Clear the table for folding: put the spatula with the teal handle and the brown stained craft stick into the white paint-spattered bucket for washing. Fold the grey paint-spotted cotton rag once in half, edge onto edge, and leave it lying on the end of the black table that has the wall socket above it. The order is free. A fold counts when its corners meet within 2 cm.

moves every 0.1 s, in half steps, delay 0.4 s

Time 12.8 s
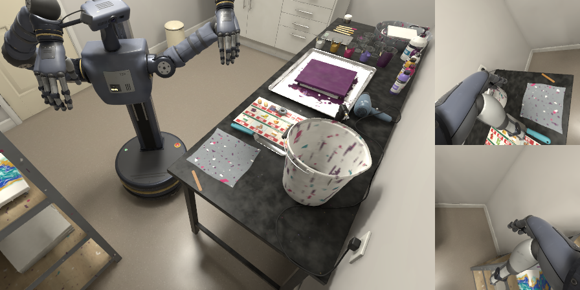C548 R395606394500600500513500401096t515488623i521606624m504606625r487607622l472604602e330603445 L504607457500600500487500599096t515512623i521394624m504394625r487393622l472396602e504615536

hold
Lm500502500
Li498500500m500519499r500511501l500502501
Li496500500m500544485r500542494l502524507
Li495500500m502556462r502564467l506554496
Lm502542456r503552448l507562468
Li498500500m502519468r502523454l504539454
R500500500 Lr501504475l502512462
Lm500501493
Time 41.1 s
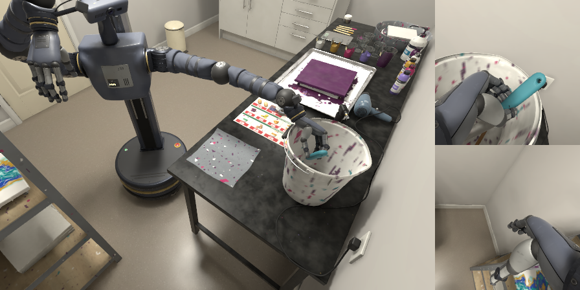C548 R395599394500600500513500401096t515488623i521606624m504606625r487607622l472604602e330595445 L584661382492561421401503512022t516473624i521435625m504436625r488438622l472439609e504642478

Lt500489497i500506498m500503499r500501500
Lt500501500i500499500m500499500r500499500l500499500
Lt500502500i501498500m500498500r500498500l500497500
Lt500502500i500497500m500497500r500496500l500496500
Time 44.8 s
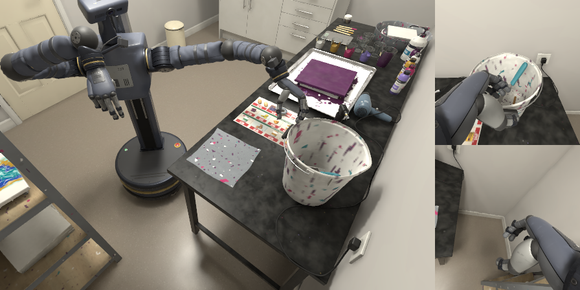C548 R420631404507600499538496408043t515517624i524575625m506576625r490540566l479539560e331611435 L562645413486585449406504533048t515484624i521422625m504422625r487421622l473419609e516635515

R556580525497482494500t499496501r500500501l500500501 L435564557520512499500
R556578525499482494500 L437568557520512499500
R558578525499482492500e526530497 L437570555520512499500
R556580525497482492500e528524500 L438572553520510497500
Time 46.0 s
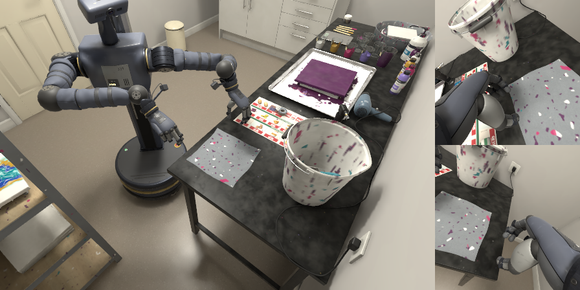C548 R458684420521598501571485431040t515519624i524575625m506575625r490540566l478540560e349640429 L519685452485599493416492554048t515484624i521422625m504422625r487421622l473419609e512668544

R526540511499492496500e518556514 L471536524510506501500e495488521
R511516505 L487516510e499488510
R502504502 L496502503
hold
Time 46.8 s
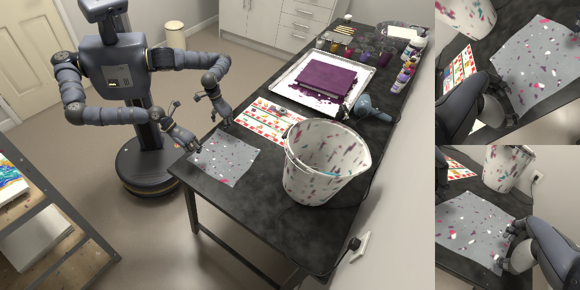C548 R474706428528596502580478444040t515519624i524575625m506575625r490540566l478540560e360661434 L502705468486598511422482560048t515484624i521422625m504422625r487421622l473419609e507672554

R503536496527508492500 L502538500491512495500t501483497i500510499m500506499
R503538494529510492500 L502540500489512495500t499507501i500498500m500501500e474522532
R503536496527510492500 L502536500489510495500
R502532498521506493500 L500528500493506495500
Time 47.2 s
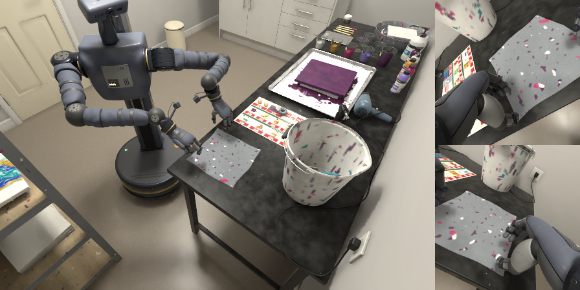C548 R474708427529595508579481441040t515519624i524575625m506575625r490540566l478540560e359663434 L502708467489599508423486562041t515480624i521424625m504423625r487424622l473422609e506673557

R502528498514504496500 L500524502495502495500
R500524498 L500520500
R500520500 L500516500498500498500
R500512500 L498510500
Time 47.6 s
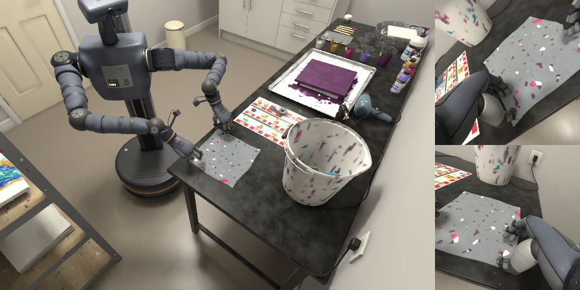C548 R475715427536590525574489433040t515519624i524575625m506575625r490540566l478540560e359671435 L503716467493600502428494569035t515476624i521427625m504426625r487425622l473423609e501676563

L498506502m500499501
Li500500501
Rm500499500
Rt499505500i500496500m500496500 L502506500500500500500t500496500i500503500m500503501r500504500l500504500
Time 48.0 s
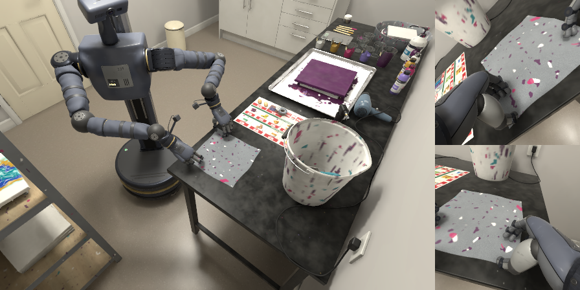C548 R475720427538588530572492431040t515519624i524575625m506575625r490540566l478540560e359674437 L503721467496600499429498570040t515481624i521426625m504426624r487425622l473423609e499677565

Ri500495500 L502508500498504498500t500495500i500505500m500504501r500505500
R504508499498500498500m500496500 L502508500494508499500i500505500m500504500r500505500l500504500
R504508497t499504500i500495500m500496500 Lt500496500i500505500m500504500r500505500l500505500
R504508497498500498500t498504500i500495500m500496500 L504508499500500498500i500505500m500505500r500505500
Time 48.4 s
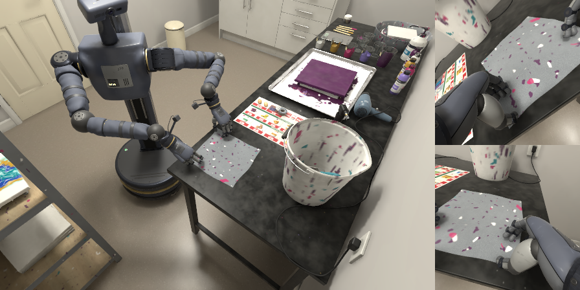C548 R475720427538588530572492431040t516520624i524574625m506575625r490540566l478540560e359674437 L503721467497600498429499570040t515481624i521426626m504426625r487425622l473423609e499677565

R503508496498500498500t498504500i500495500m500496500 L508508497502498498500t500496500i500505500m500505500r500505500l500505500
R503508496497500496500t498505500i500495500m500496500 L507508495502496498500i500505500m500505500r500505500l500505500
R503508496497500496500t498505500i500495500m500496500 Lt500496500i500505500m500505500r500505500l500505500e501508494
R503508496496500497500t498505500i500495500m500496500 L504508497502496498500t501495500i500505500m500505500r500505500l500505500
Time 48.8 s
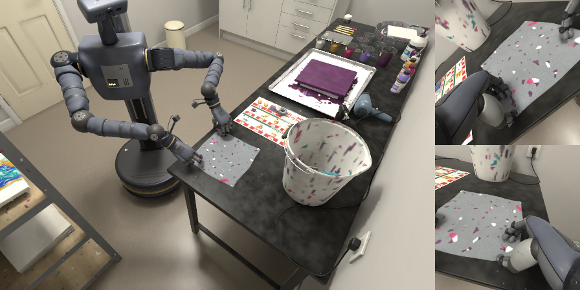C548 R475720427539587529572491432030t517524625i524568625m506570625r490540566l478540560e359675437 L503721467498600495431502573030t515477624i521432625m504432625r487432622l473429609e497677567

R503508496495500495500t498505500i500495500m500496500 L504508497t501495500i500505500m500505500r500505500l500505500
R503508496495500495500t497505500i500495500m500496500 L506508497500496498500t501495500i500506500m500505500r500505500l500505500
R503508496495500495500t497505500i500495500m500496501 L506508497t501495500i500506500m500505500r500505500l500505500
R503508496496500497500t497505500i500495500m500496501 Lt500495500i500506500m500505500r500506500l500505500
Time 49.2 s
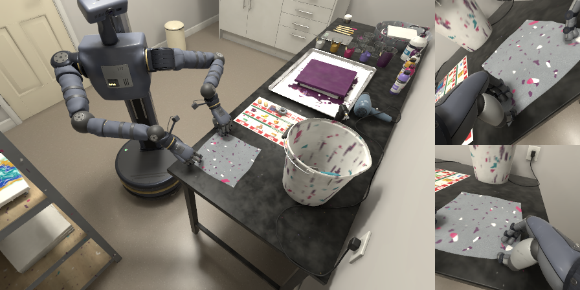C548 R476720426541587528572488432020t518528625i524562625m506565625r490540566l478540560e359676437 L504721466499600496430502571022t514475624i521438626m504438625r487438622l473435609e499677566

R503508496496500499500t497505500i500494500m500495500 L506510497t500495500i500506500m500505500r500506500l500505500
Rt498506500i500494500m500495500 L506508497t500495500i500506499m500505500r500506500l500505500
R502510498500500500500t498506499i500494499m500494499 Lt501495500i500506498m500505500r500506500l500506500
Rt499506500i500494499m500494500 Lt501495500m500505500l500506500
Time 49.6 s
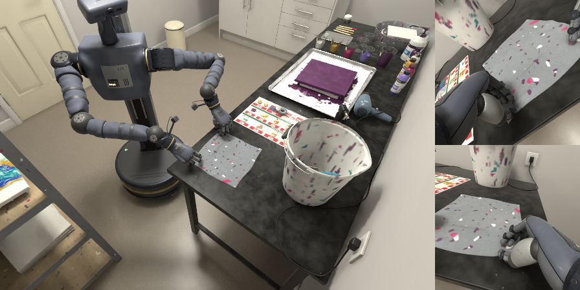C548 R476720426544586526572483432011t518533625i524557626m506561625r490540566l478540560e358677437 L504720466501600497429503570012t515471624i521444626m504443625r487443622l472440609e499678565

Rt499506500m500494500 Lt501494500m500505500
Rt500506500 Lt501495499i500501500m500501499
Rt500507499m499493499 L504510499t501489497i499505499m500502499
Rm499492499 Lt502484494i499508497m501504497
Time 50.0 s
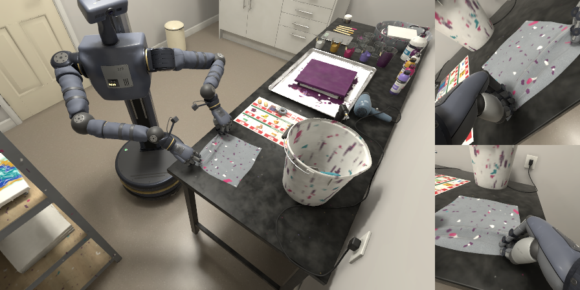C548 R477720425546585524571481433000t515540625i524550626m507557625r490540566l478540560e357677437 L505720465501600496429503570000t514466625i521451625m504450626r487451622l472447609e499678565

Lt502484495i499509497
R500512502t501507498i499498499m499496498
Rt502513496i498495498m499494496r500500499l501500499
R500506502t502518494i497493497m499491495r500500497l501500497 L502504500m500505498
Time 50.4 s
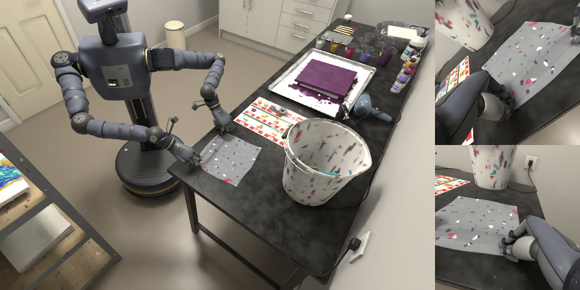C548 R477720425546585524571480433000t514542626i525548625m507555627r490540566l478540560e357677437 L505721465501600496429503570000t515463624i521452625m504451625r487453622l472451609e499678565

R500494500501500504500t503519493i497493497m499490495 L502496500500500500500
R502484500493498505500r500500497 L502486500500498502500
R503480504483492506500r500500497l500500498 L502478500503494504500
R501482506477488507500r500500497l500500498 L502472498507490505500
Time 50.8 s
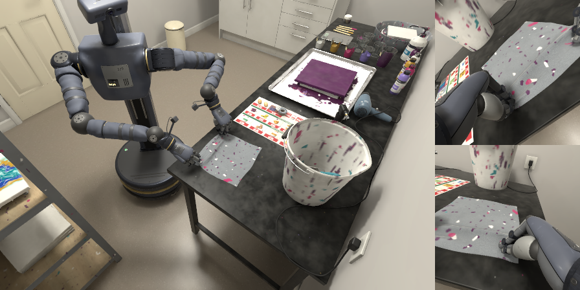C548 R477720425546585524571480433000t513544625i524547625m507554626r490540566l479539559e357677437 L505720465501600496429503570000t515462624i521452625m505451625r487453622l472451609e499678565

R500486502473488510500r500500497l500500498 L501470496509488505500e522490467
R502488502473486510500t502499499i500504501m499498499r500501498l500501498 L501474496509488505500
R503486504473486510500r500501501l500500501e506480499 L502480498507490505500
R501486504471486510500r500501503l500500503e506498503 L502486500504494503500t502486495
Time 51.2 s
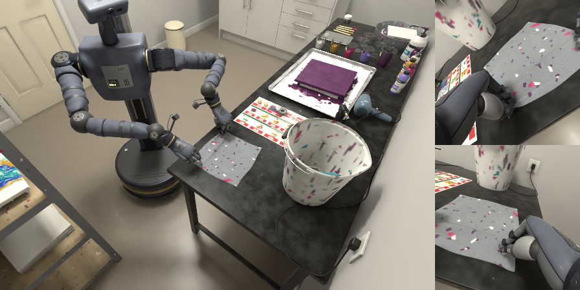C548 R477718425543588520574479436000t513545625i524546624m507553626r490540562l479540556e358675436 L505718465499600497427501569000t515461624i521452625m504452626r487453622l472451609e500677564

R501486504471488510500t502503499i500502500m500498499r500500504l500499504e506498503 L500492500502498502500
R501488504477490507500t502505499m500498499
R501490504481490507500
R500494502488494504500
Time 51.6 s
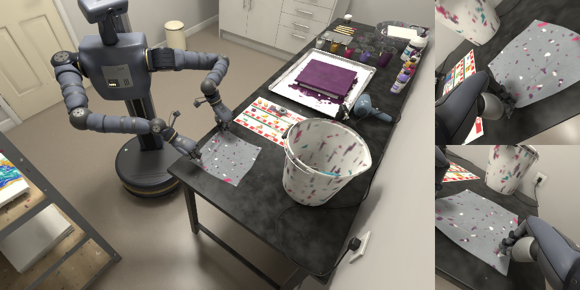C548 R477714425534594503582472450000t513541625i523547625m506552626r490541560l479540555e360669435 L505712465495600503421494562000t515461624i521452625m504452626r487453622l472451609e504675558

R500498500494498501500t502504499
hold
Rt502503499i501503501
Rr500500501
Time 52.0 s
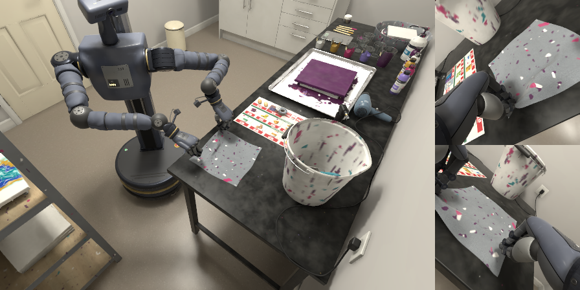C548 R477712426529595490587469462000t513542625i523547625m506552625r490540564l478539558e361667436 L505712465494600504421493561000t515461624i521452625m504452626r487453622l472451609e505674557

hold
Ri501502500
Rt501504499r500500499
hold
Rt501503499
Rr499500500
Ri501503501r500500501
Rr500500501
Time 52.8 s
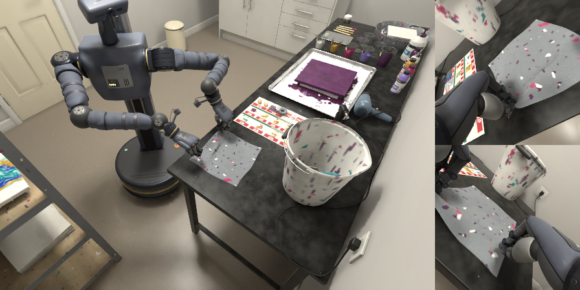C548 R477712425529595489587469463000t513542625i523547625m506552625r490540564l478539558e361667436 L505712465495600504421493561000t515461624i521452625m504452626r487453622l472451609e505674557

hold
Rt502504499i500502500
hold
Rm500498499r500500499
Rt501504499
Rl501500499
hold
hold
hold
hold
hold
hold
hold
hold
hold
hold
hold
hold
Ri501503500
hold
hold
Rt501503499
hold
hold
hold
hold
hold
hold
hold
hold
hold
hold
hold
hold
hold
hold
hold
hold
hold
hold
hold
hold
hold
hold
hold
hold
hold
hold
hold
Rt501504499
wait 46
R500500500510504499500t501503499
R500502500520508495500t501495500i502510501m500506500r500500501l500500501
R502504498527512490500t501482500i503520502m500515500r500500502l500500502 L500500500
R502506498531514490500t500475500i501527500m500520500
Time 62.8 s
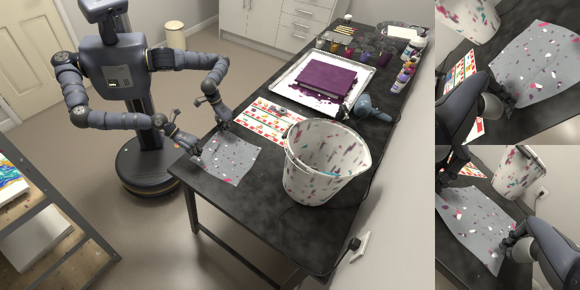C548 R477712425529595489587469463000t513541625i523548625m506552625r490540564l479539557e361667436 L505712465495600504421493561000t515461624i521452625m504452626r487453622l472451609e505674557

R502506498533516490500t500479500i499518500m500520500r500500502
R502504500533516490500i498512499
R502506500533514490500
R502506498531514490500t501499500
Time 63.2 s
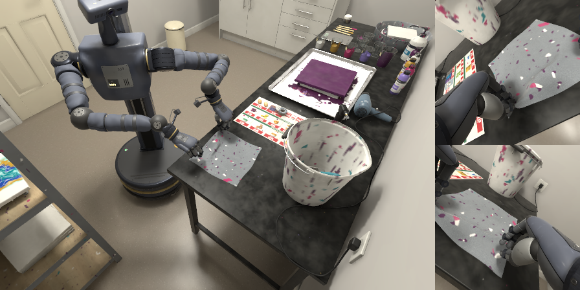C548 R478713426533594501583471452013t514532625i526560626m506561625r490540565l479539559e361669436 L505712465495600504421493561000t515461624i521452625m504452626r487453622l472451609e505674557

R502508498531516490500
R502506500531516490500e496508501
R502506500527512490500
R500504498519508493500
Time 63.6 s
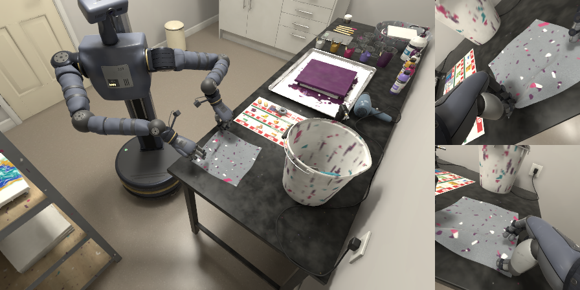C548 R478714426541589520575479437045t514516625i524577626m506577625r490540566l479539559e360674437 L505712465495600504421493561000t515461624i521452625m504452626r487453622l472451609e505674557

R500510498512504496500
R500516500504502499500
R500520502
R500520500
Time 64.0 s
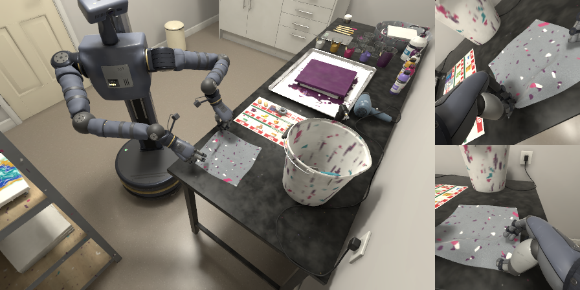C548 R479715426550580533567489426046t514516625i524577626m506577625r490540566l479539559e359677437 L505712465495600504421493561000t515461624i521452625m504452626r487453622l472451609e505674557

R500520500
R500518500
hold
hold
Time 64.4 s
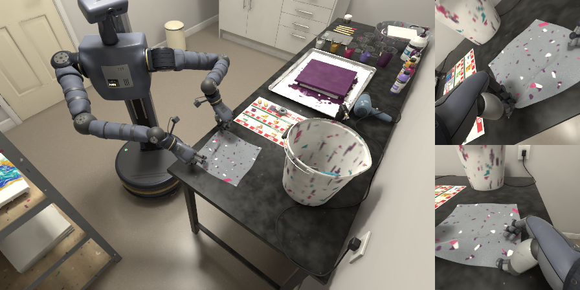C548 R479718426551578535566491425046t514516625i524577626m506577625r490540566l479539559e359679438 L505712465495600504421493561000t515461624i521452625m504452626r487453622l472451609e505674557

R500508500
hold
Rt497499500
R496508497497500504500 L495500495
R491506491493498509500 L490500489e512480486
R483506482490496515500t496499500 L483500482e521464479
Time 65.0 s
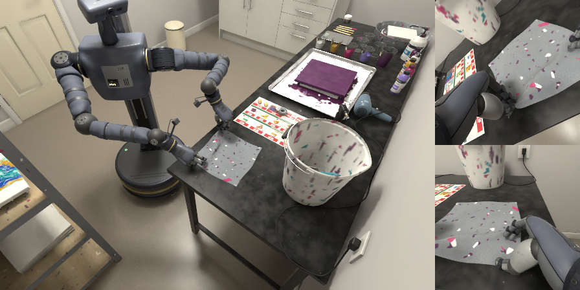C548 R479720426551578535566491425045t517517625i524577626m507577625r490540566l479539559e359680439 L505712465495600504421493561000t515461624i521452625m504452626r487453622l472451609e505674557

R476504475488496518500t495499500 L477500479e524454470
R472504473485494520500m499500501 L472500475e525454462
R472506473485494522500t494499499 L472500473e525454458
R472506473485494522500t494498499 L474500473e520464455
R474506475485496520500 L475502477e517472459
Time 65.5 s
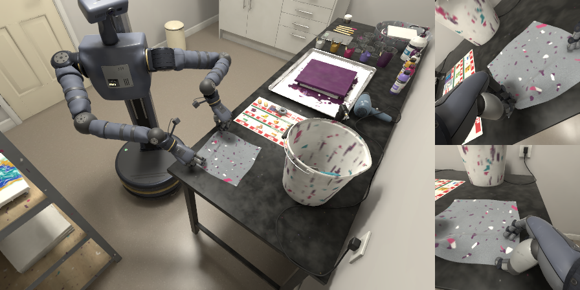C548 R478720425546582533567492427045t517517625i524577626m507577625r490540566l479539559e359678438 L503712463495600504421494561000t515461624i521452625m504452626r487453622l472451609e508670555

R479508479488496516500t496498500m499500500 L481500482e512476470
R484508486493498511500 L488500487
R491508491497500506500 L495500493
R495508495t497499500
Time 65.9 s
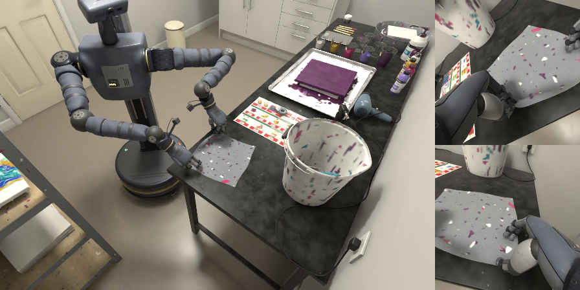C548 R472720420532591526571494430045t515517624i524577626m507577625r490540566l479539559e359672436 L498712458495600504421494561000t515461624i521452625m504452626r487453622l472451609e513661546

hold
hold
Rt498500501i500499500m499500501
R497508496498500500500t500504500i500495500m500495500
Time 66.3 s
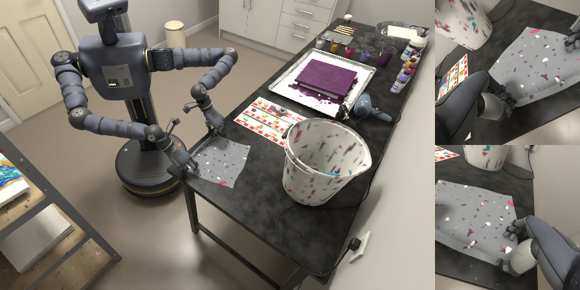C548 R469720417525595521573495432046t514516624i524577626m506577625r490540566l479539559e359669435 L495712455495600504421493561000t515461624i521452625m504452626r487453622l472451609e515657541

Rt501505500
R499510496i500495500m500495500
R501510496500500498500t500505500i500494500m500495500
Rt499505500i500494500m500495500
R499510496498500498500i500494500m500495500
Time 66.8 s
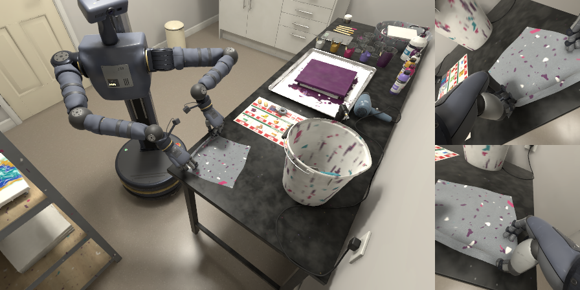C548 R469720417525595520573495432043t515516625i524574626m506575625r490540566l479539559e359669435 L495712455495600504421493561000t515461624i521452625m504452626r487453622l472451609e515657541

Rt499505500i500494500m500495500
R501510496498500498500t499506500i500494500m500495500
R501510496498500498500i500494500m500495500
R501510496496500499500t498507500i500494500m500495500
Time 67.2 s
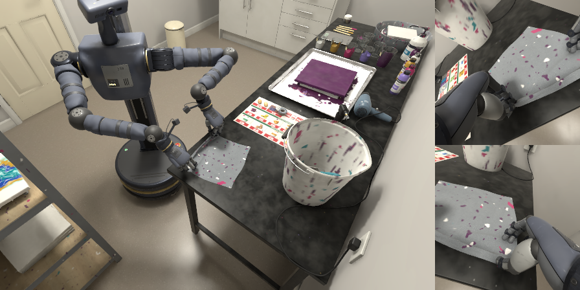C548 R469720416526594520573494432035t516519625i524568626m506570625r490540566l479539559e359669435 L495712455495600504421494561000t515461624i521452625m504452626r487453622l472451609e515657541

R502510498496500497500t498507500i500494500m500495500
R502510498495500495500t498507500i500494500m500495500
R501510496t498508499i500494500m500495500
R501510496497500496500t498508499i500493499m500495500
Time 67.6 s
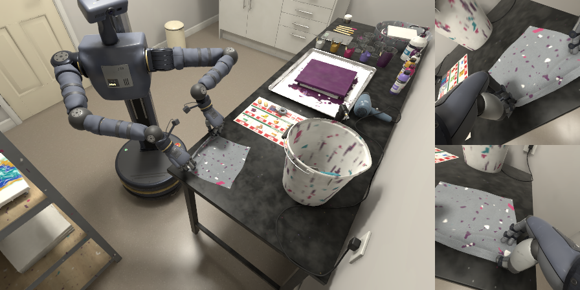C548 R470720416527594519573493432025t517521625i524560626m506564625r490540566l479539559e359669435 L495712455495600504421494561000t515461624i521452625m504452626r487453622l472451609e515657541

R503510496t497507499i500493499m500495500
Rt498505500i500494499m500495500
Rt498505500m500496500
Rt499505500m500496500 L500500500
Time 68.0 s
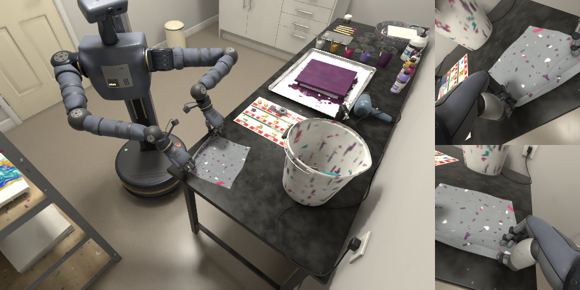C548 R470720415530594517573489432012t517528625i524553626m506557625r490540566l479539559e358670435 L495712455495600504421494561000t515461624i521452625m504452626r487453622l472451609e515657541

R498510500t499506500m500495500
Rt499506499
Rt499507499m500495500
Rt499508499
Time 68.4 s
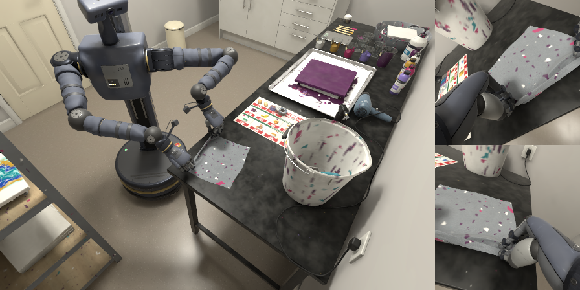C548 R471720415531594516573487432000t516535625i524546624m506553625r490540566l479539559e358670435 L495712455495600504421493561000t515461624i521451625m504452626r487453622l472451609e515657541

hold
Rt499509499
Rt499509499
R498508500t499508497i499498499
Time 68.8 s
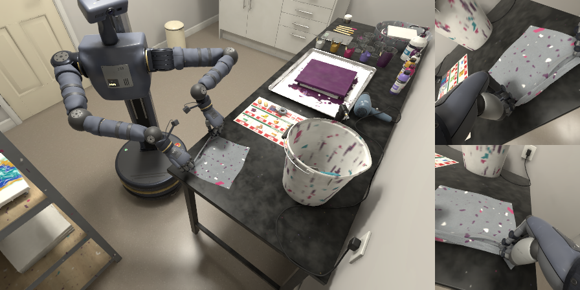C548 R471720415531594516573487433000t516537625i524546624m507550625r490540566l479539559e358670435 L495712455495600504421493561000t515461624i521451625m504452626r487453622l472451609e515657541

R498502500t500513495i498496498m499493497r500500498l500500498
R500494500500500502500t500520493i497493498m498490496r500500497
R500486500498500502500t501521493i497494497m498490495l501500497
R502478500499500504500t502518495i498495498m499494497r500500497
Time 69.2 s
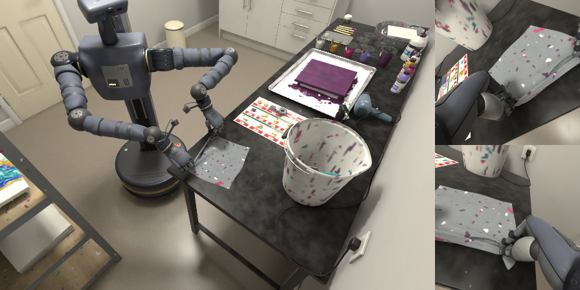C548 R471720415531594516573487432000t516539626i524547625m507550626r490540566l479539559e358670435 L494712455495600504421493561000t515461624i521451625m504452626r487453622l472451609e515657541

R504472499497498506500t500512496i498495498m500496498r500500497l501501498
R506472497497498506500t500513496l500500498
R506476497497498506500t500514495i497493497m499494497r500500497l500500498
R504482499497498504500t500517494i498493497l500500498
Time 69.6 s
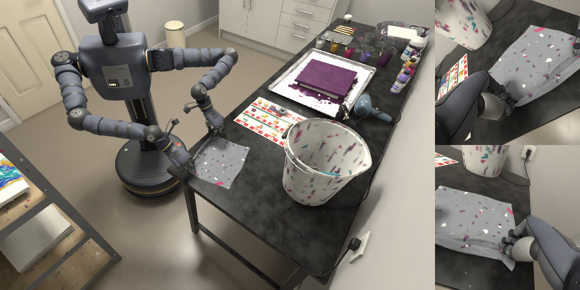C548 R471719414530594516573488432000t515542625i524548625m506546625r490540564l479539557e358669435 L495712455495600504421493561000t515461624i521452625m504452626r487453622l472451609e515657541

R502490500t499502499i500503501m499504500r499501499l500501499
Rr499501502l500500502
Rr500500504l500499504
Rr500500505l500499504
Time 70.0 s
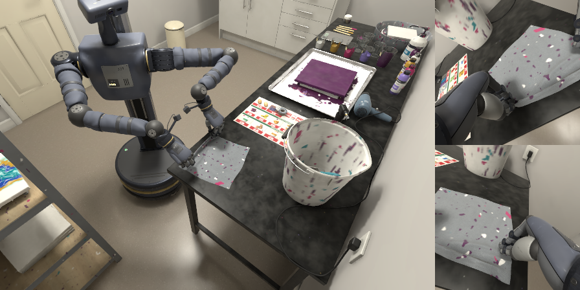C548 R471713414525596514574490434000t516541626i524547625m507547626r491540561l479540555e361664435 L495712455495600504421493561000t515461624i521452625m504452626r487453622l472451609e515657541

Rt500504499m501500500l500500503
hold
Rm500499500
Rt500503499m499500500
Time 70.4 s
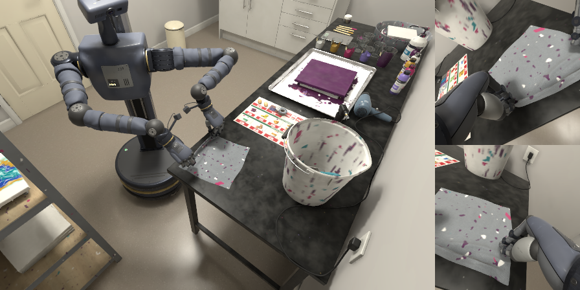C548 R472712414525596513575490434000t515541625i524550625m506550625r490540562l479539557e361663435 L495712455495600504421493561000t515461624i521452625m504452626r487453622l472451609e515657541

Rr500500501
hold
hold
Rt500504499i500500499
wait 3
Rt501504499
hold
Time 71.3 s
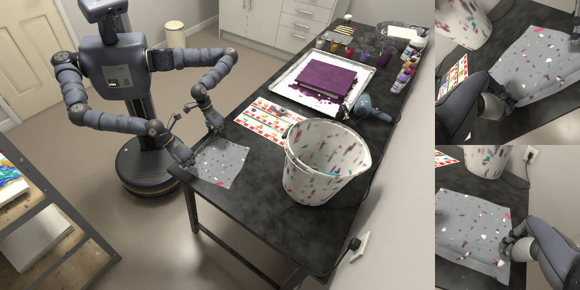C548 R472712414525596513575490434000t515541625i524550625m506550625r490540566l478540559e361664435 L495712455495600504421493561000t515461624i521452625m504452626r487453622l472451609e515657541

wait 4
Rt500503498i501502500
hold
hold
Rt500504499m501499499r500500499
Rt500505499i500501500
Rl501500499
Ri500502500m500499500r500500499
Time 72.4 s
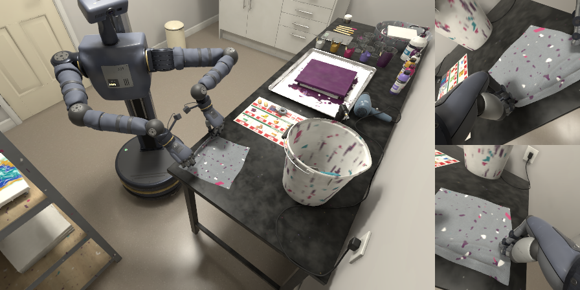C548 R472712414525596513575490434000t514541625i524548625m506550625r490540566l478540559e361664435 L495712455495600504421493561000t515461624i521452625m504452626r487453622l472451609e515657541

hold
Rt500504499
hold
hold
hold
Rl500500501
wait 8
Ri501503501
hold
Ri501502500
Ri501502500
R498500500502500500500t500499499i501506501m500503500r500500501
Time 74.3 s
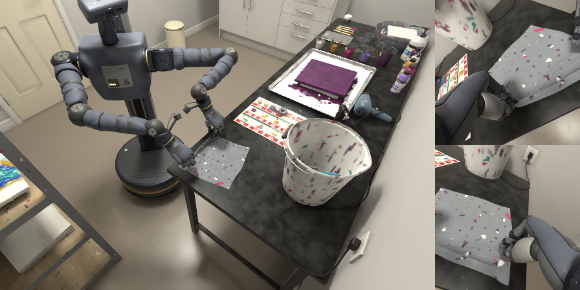C548 R472712414525596513575490434000t514540625i523548625m507550625r490540564l479540559e361664435 L495712455495600504421493561000t515461624i521452625m504452626r487453622l472451609e515657541

R498502498t500488500i502517502m501515501
R496504497504502499500t500477500i502527502m500520501r500500502l500499501
R496504499506502497500t500477500i500523500m500522500r500500501
R496504499506502497500i499517498m499515499
R496504499506500497500i499506498
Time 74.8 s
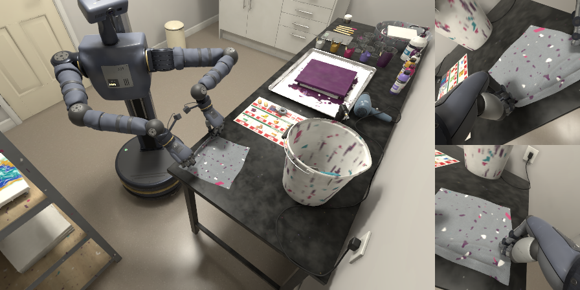C548 R472712414525596514575490434000t514540625i524549625m507550625r490540564l479540559e361664435 L495712455495600504421493561000t515461624i521452625m504452626r487453622l472451609e515657541

R494504497506500497500t501499500i499502499
R494506497506502497500
R496504499506502497500
R496502499
